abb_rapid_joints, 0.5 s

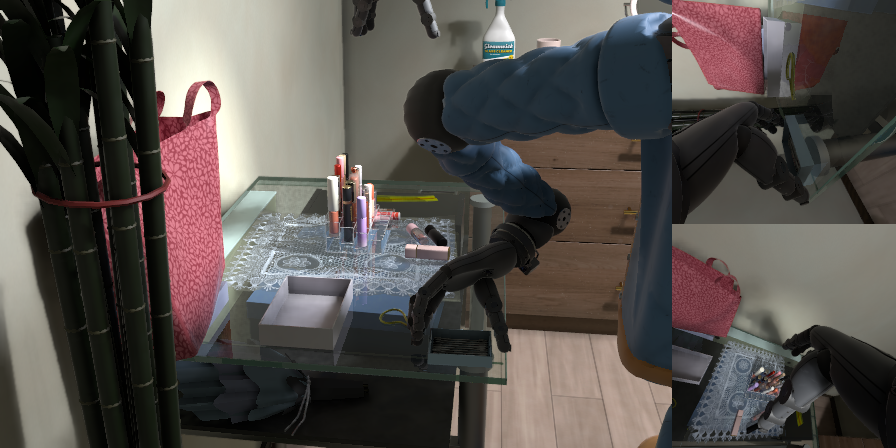R joints 112 35 -80 107 -108 93 -110, 538 -129 389, 0 0 -100, 100 0 0, 96, tips 17 -13 122, 29 106 124, 6 107 125, -18 107 121. L joints 84 -17 -131 87 76 -115 120, 347 79 22, -24 73 -64, -92 -38 -9, 96, tips 17 10 123, 29 -103 124, 6 -104 125, -18 -104 121. Torso joints 330. Camera 20 982 550, 46 -81 -36, -88 -48 -3
T_ROB_R: MoveAbsJ [111.6,35.4,-79.6,107.2,-107.6,92.8,-110.3], vmax, fine, tool0;
T_ROB_R: g_MoveTo 96.0;
T_ROB_R: Set_thumb [16.8,-12.7,121.9];
T_ROB_R: Set_index [29.1,105.9,123.5];
T_ROB_R: Set_middle [5.6,107.0,124.6];
T_ROB_R: Set_ring [-18.0,106.8,121.1];
T_ROB_L: MoveAbsJ [83.6,-17.2,-131.5,86.6,75.6,-115.2,120.0], vmax, fine, tool0;
T_ROB_L: g_MoveTo 96.0;
T_ROB_L: Set_thumb [16.9,10.1,122.7];
T_ROB_L: Set_index [28.8,-103.1,124.1];
T_ROB_L: Set_middle [5.6,-104.0,124.7];
T_ROB_L: Set_ring [-17.7,-104.0,121.0];
Set_torso [330.3];

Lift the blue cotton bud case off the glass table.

T_ROB_L: MoveAbsJ [82.8,-17.8,-132.5,85.5,74.9,-115.1,119.8], vmax, fine, tool0;
T_ROB_L: g_MoveTo 74.6;
T_ROB_L: Set_thumb [17.0,-0.4,123.7];
T_ROB_L: Set_index [28.3,-94.0,125.0];
T_ROB_L: Set_middle [5.6,-90.3,124.7];
T_ROB_L: Set_ring [-16.4,-89.7,121.0];
